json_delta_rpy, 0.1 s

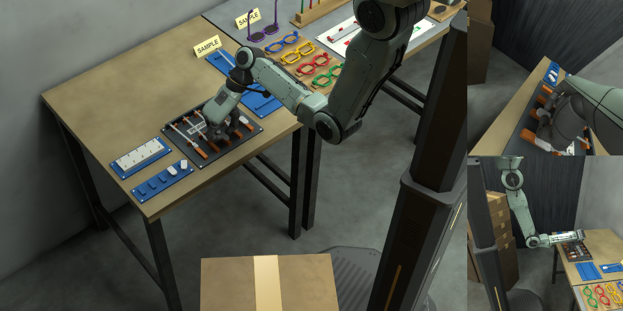R 524 27 20, 0 0 -100, 30 96 0, 4, tips 22 40 129, 24 72 130, 8 54 76, -13 51 67. Base. Camera -288 944 1324, 43 -50 -75, -80 -60 -5

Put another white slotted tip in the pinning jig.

{"arm": {"position": {"x": -0.1, "y": -0.2, "z": -1.6}, "grip": 0.00}}
